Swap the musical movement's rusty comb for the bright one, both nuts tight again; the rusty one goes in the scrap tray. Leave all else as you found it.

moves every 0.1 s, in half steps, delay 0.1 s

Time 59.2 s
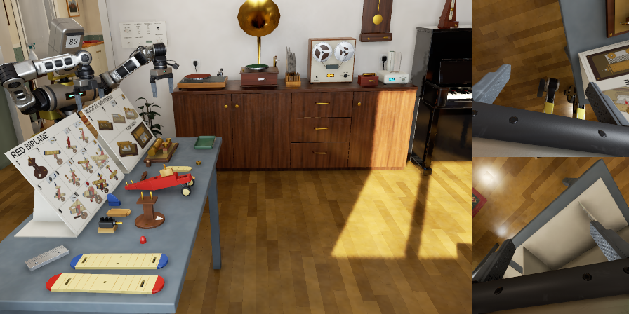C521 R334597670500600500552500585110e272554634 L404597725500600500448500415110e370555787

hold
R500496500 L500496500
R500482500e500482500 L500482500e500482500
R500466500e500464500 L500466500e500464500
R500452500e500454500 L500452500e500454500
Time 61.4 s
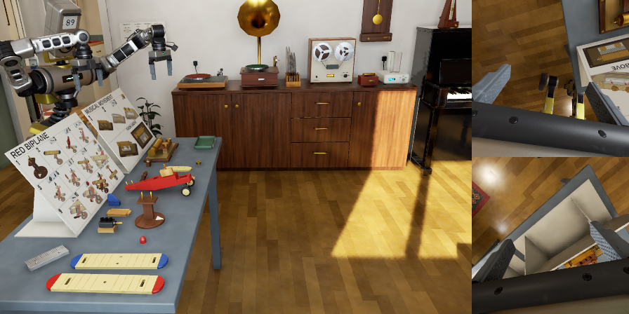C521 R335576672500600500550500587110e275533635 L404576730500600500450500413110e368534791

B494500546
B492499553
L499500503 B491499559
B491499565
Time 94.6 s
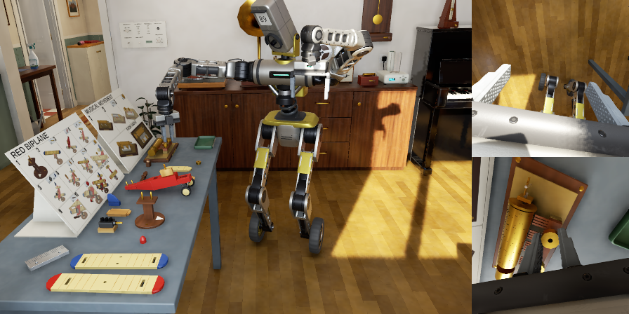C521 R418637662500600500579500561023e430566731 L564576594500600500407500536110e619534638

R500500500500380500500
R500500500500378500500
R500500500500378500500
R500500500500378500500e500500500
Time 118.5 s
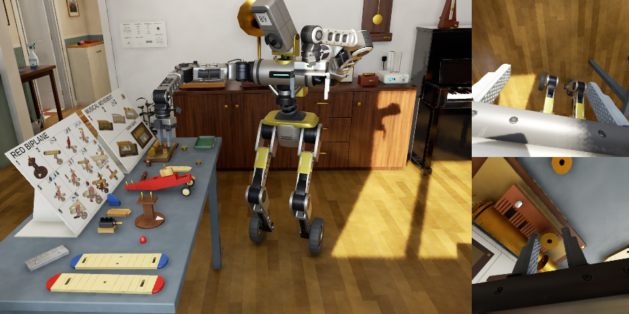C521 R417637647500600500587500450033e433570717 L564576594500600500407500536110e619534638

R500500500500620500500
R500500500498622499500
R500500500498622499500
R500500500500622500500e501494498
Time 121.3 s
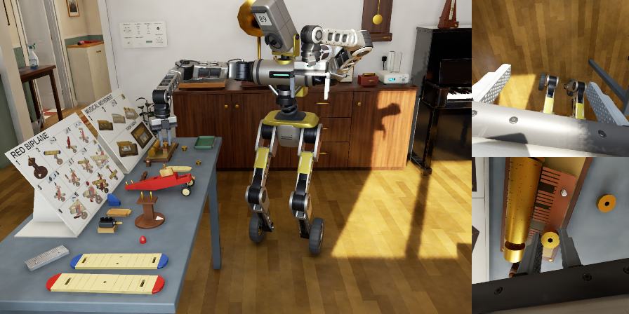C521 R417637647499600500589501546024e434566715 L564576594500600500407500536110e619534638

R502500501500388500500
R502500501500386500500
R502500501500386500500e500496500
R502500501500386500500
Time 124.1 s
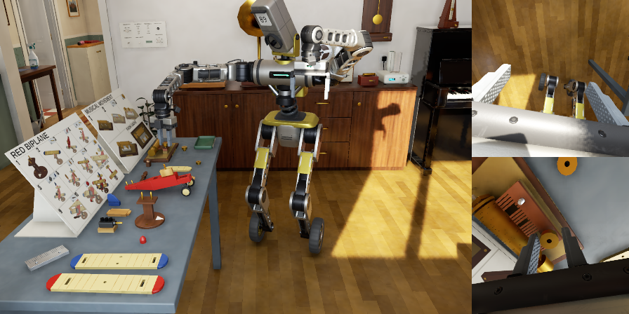C521 R417637647500600500591500458033e433571717 L564576594500600500407500536110e619534638

R500500500500552500500
R500500500500594500500
R500500500500616500500e501492496
R500500500500622500500
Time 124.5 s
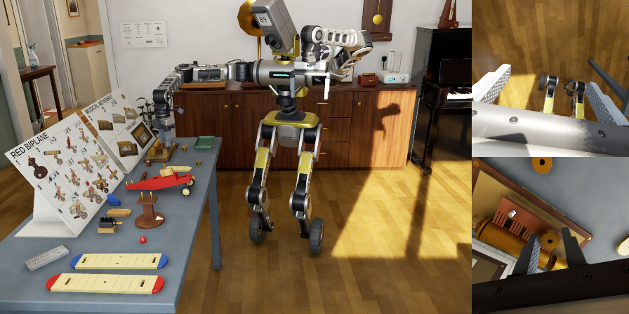C521 R417637647500600500562500421033e433571717 L564576594500600500407500536110e619534638

R500498500500622500500
R500500500500620500500
R498500499498620499500
R500500500498622499500
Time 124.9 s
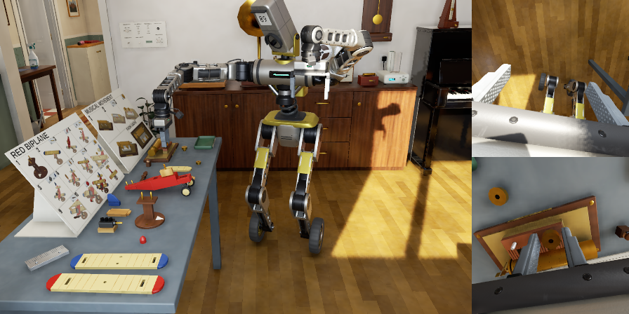C521 R417637647500600500477500403033e433570716 L564576594500600500407500536110e619534638

R500500500500622500500e501492498
R500500500500622500500
R500500500500622500500
R499502502500620500500
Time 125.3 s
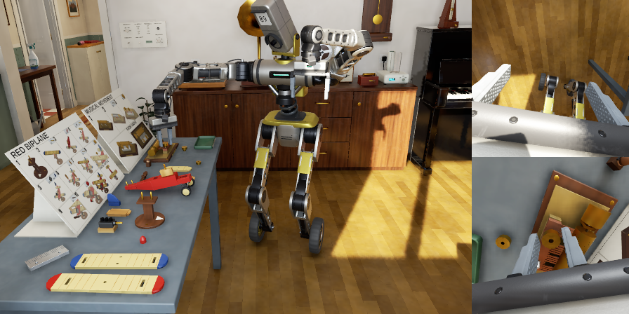C521 R417637647500600500415500448033e433569716 L564576594500600500407500536110e619534638

R500502500500620500500
R500500500500622500500e501492498
R500500500500622500500
R500500500500620500500
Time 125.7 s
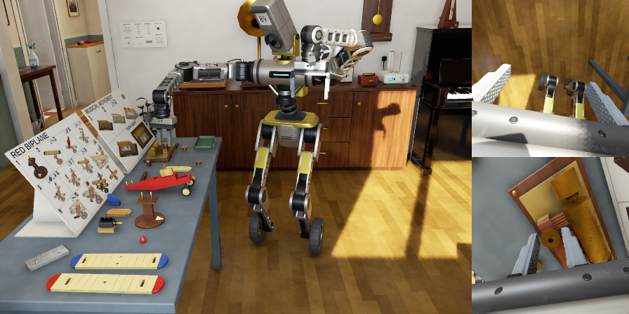C521 R417637647500600500410500544033e433568716 L564576594500600500407500536110e619534638

R500500500500620500500
R500500500500622500500
R501500498500622500500e502490497
R500500500500620500500
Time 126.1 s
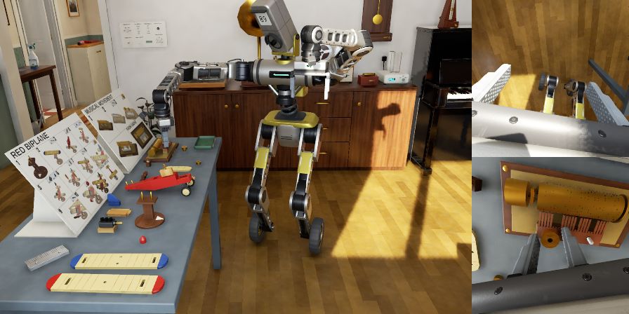C521 R417637647500600500479500598033e433568716 L564576594500600500407500536110e619534638

R500500500500620500500
R500500500500622500500
R500500500500622500500
R500500500500612500479
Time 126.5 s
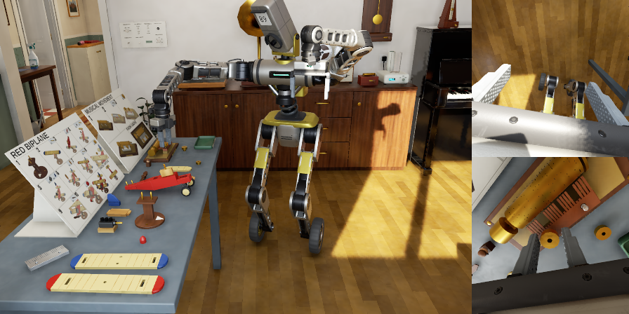C521 R417637647500600500563500578033e434566716 L564576594500600500407500536110e619534638

R500500500500572500500
hold
hold
hold
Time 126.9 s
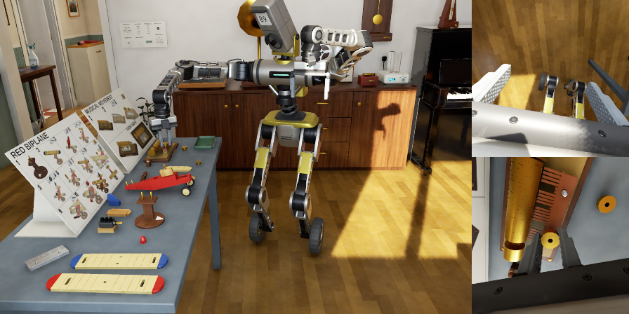C521 R417637647500600500590500544024e434566716 L564576594500600500407500536110e619534638

hold
R502500501500450500500
R502500501500400500500e500496500
R502500501500380500500
R502500501500378500500
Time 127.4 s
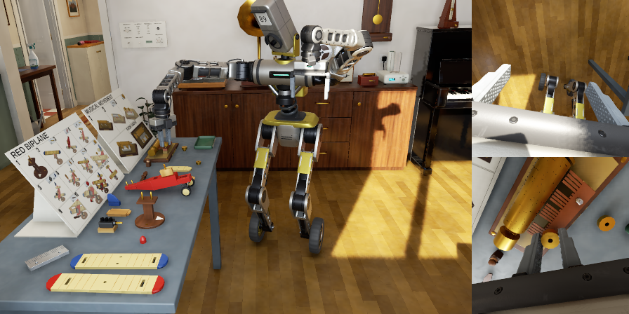C521 R417637647500600500569501573024e434566716 L564576594500600500407500536110e619534638

R502500501502378501500
R502500501502378501500
R502500501500378500500
R502500501501378498500
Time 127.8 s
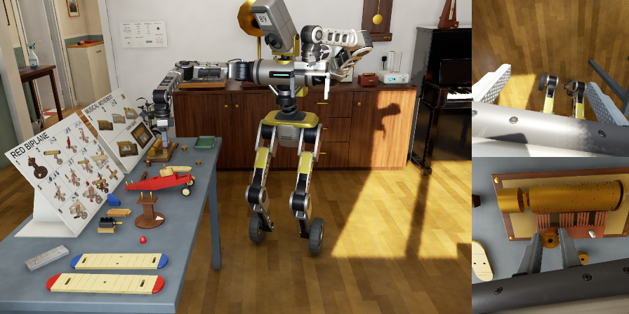C521 R417637647499600500476500597024e434567716 L564576594500600500407500536110e619534638

R502500501501378498500
R502500501500378500500
R503500500500376500500e500500497
R503500500502376501500
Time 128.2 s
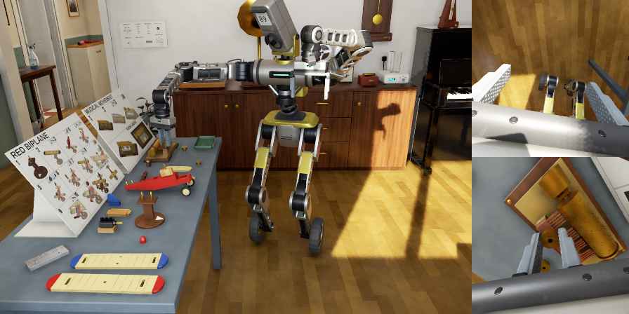C521 R417637647500600499409500542024e433569716 L564576594500600500407500536110e619534638

R503500500502378501500
R503500500500378500500
R503500500500378500500
R503500500500376500500
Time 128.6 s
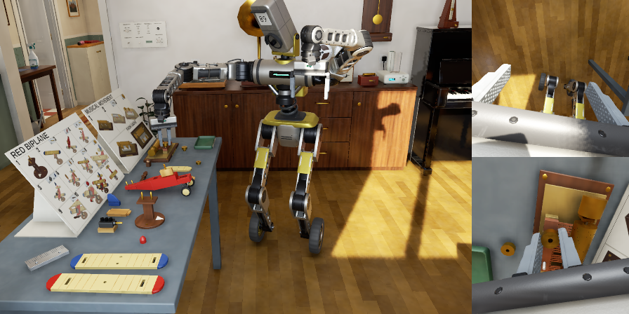C521 R417637647499600500410499456024e433569717 L564576594500600500407500536110e619534638

R503500500500376500500e500498500
R503500500502378501500
R503500500502378501500
R503500500501376498500
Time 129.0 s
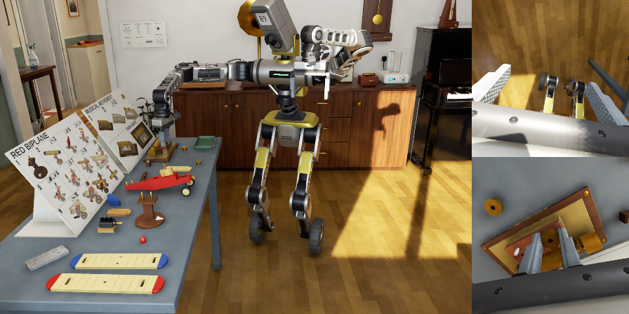C521 R417637647499600500479500402024e433569717 L564576594500600500407500536110e619534638

R500500500501378498500
R500500500500380500500
R500500500500378500500e500498503
R500498500500386500510
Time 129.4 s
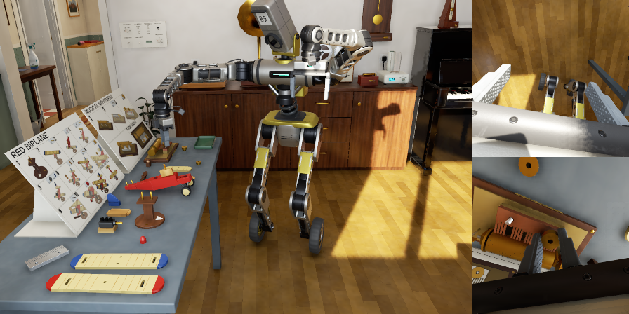C521 R417637647500600500563500423023e433571717 L564576594500600500407500536110e619534638

R501500498500428500500
hold
R500500500502496501500
R500498500500508500500
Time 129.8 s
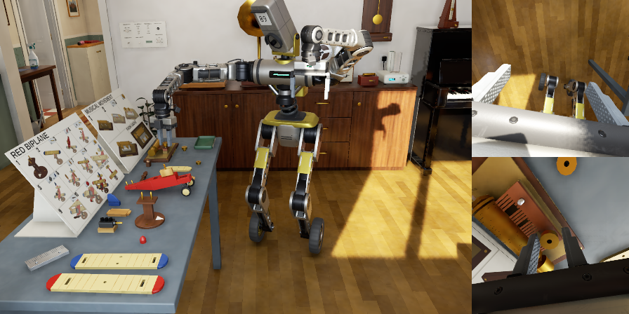C521 R417637647500600500590500457033e433571717 L564576594500600500407500536110e619534638

R500498500500550500500
R500500500500596500500
R500502500500616500500
R500502500500620500500e501494498
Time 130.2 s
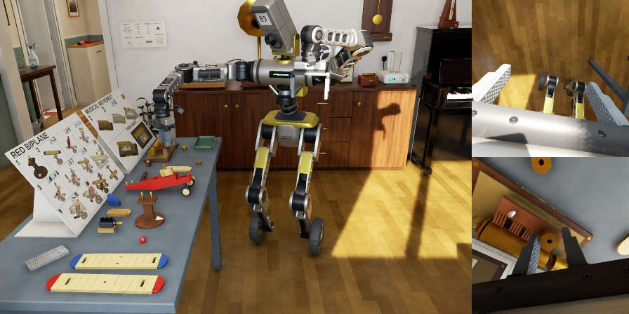C521 R417637647500600500561500421033e433571717 L564576594500600500407500536110e619534638

R499500502500622500500
R500498500500622500500
R500500500500622500500
R500500500499622502500
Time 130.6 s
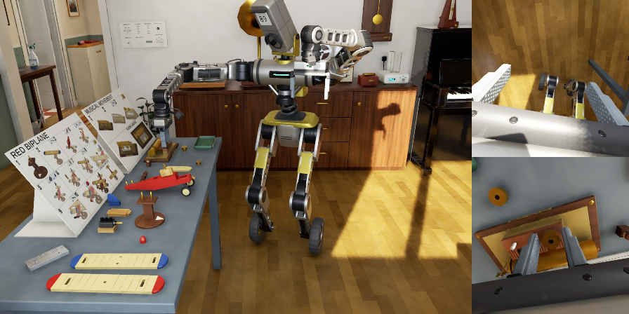C521 R417637647500600500476500403033e433570716 L564576594500600500407500536110e619534638

R500500500499620502500e500494500
R500500500498620499500
R498500499498622499500
R499502502500622500500
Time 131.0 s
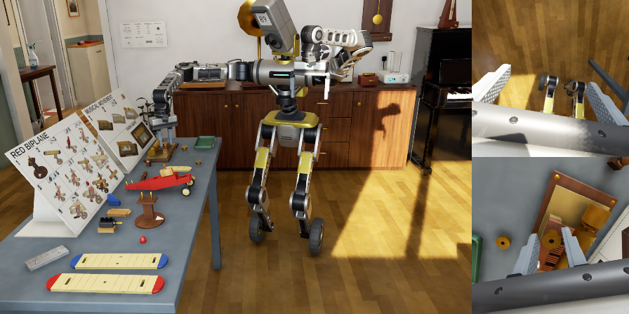C521 R417637647500600500409500458033e433569716 L564576594500600500407500536110e619534638

R500502500500620500500e502492501
R500500500500620500500
R500498500500622500500
R500500500500622500500
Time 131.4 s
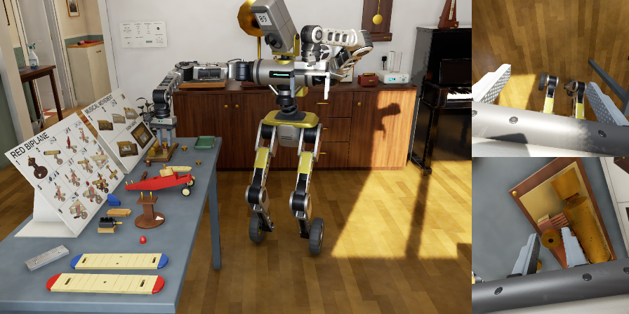C521 R417637647500600500410500544033e433568716 L564576594500600500407500536110e619534638

R500500500500622500500
R500500500500620500500e501494498
R500500500500620500500
R500500500500622500500
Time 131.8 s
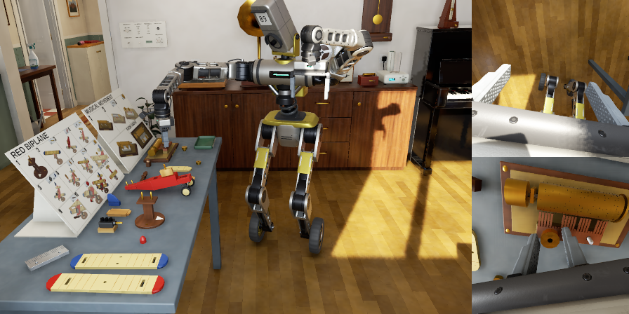C521 R417637647500600500478500598033e434568716 L564576594500600500407500536110e619534638

R500502500500622500500
R500500500500620500500e503488500
R500500500500620500500
R501500498500614500479
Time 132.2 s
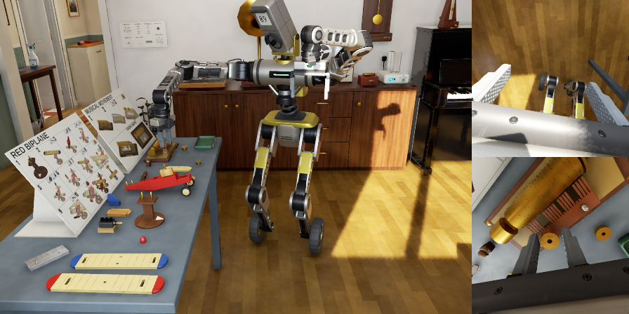C521 R417637647500600500563500578033e434566716 L564576594500600500407500536110e619534638

R500500500500572500500
R502500501500526500500
hold
hold
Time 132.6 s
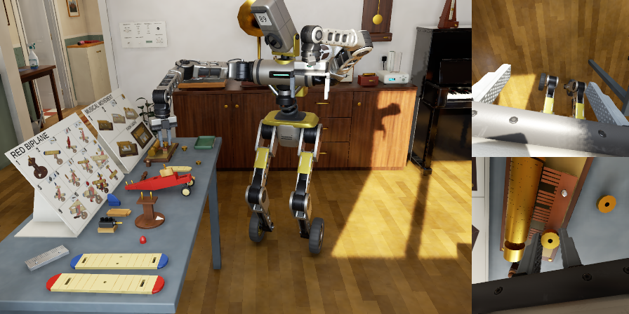C521 R417637647500600500590500544024e434566715 L564576594500600500407500536110e619534638

hold
R502500501500450500500
R502500501500400500500
R502500501500378500500
R502500501500376500500
